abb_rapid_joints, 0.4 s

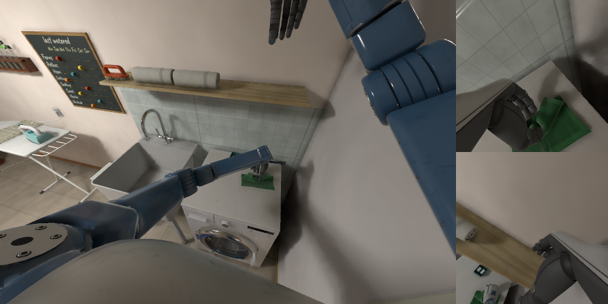R joints 103 -5 -44 58 40 -111 43, 828 101 816, 0 0 -100, 100 0 0, 136, tips 21 -16 175, 30 148 177, 6 149 178, -18 150 173, -40 147 146. L joints 49 15 -62 69 22 -73 60, 853 54 58, -13 -2 -99, -97 -19 13, 40, tips 21 -36 177, 30 -97 178, 6 -97 178, -18 -98 172, -40 -101 155. Torso joints 597. Camera 141 30 868, 70 26 -67, 34 -94 0
T_ROB_R: MoveAbsJ [102.7,-5.3,-44.2,58.1,40.4,-111.0,43.1], vmax, fine, tool0;
T_ROB_R: g_MoveTo 136.3;
T_ROB_R: Set_thumb [21.2,-15.5,175.3];
T_ROB_R: Set_index [29.9,148.5,177.0];
T_ROB_R: Set_middle [5.6,149.2,177.9];
T_ROB_R: Set_ring [-17.8,149.7,172.7];
T_ROB_R: Set_little [-39.9,147.0,145.9];
T_ROB_L: MoveAbsJ [49.1,14.7,-61.5,69.5,22.4,-73.2,60.1], vmax, fine, tool0;
T_ROB_L: g_MoveTo 40.1;
T_ROB_L: Set_thumb [21.4,-35.7,176.7];
T_ROB_L: Set_index [29.9,-96.9,178.1];
T_ROB_L: Set_middle [5.6,-97.2,178.2];
T_ROB_L: Set_ring [-17.6,-97.9,172.4];
T_ROB_L: Set_little [-39.5,-100.6,155.0];
Set_torso [597.1];

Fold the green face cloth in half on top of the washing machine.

T_ROB_R: MoveAbsJ [102.7,-5.3,-44.2,58.1,40.4,-111.0,43.0], vmax, fine, tool0;
T_ROB_L: MoveAbsJ [49.4,13.9,-61.4,68.3,22.5,-73.2,60.2], vmax, fine, tool0;
T_ROB_L: g_MoveTo 39.5;
T_ROB_L: Set_thumb [21.4,-36.2,176.7];
T_ROB_L: Set_middle [5.6,-96.6,178.2];
T_ROB_L: Set_ring [-17.6,-96.9,172.3];
T_ROB_L: Set_little [-39.5,-99.6,154.9];
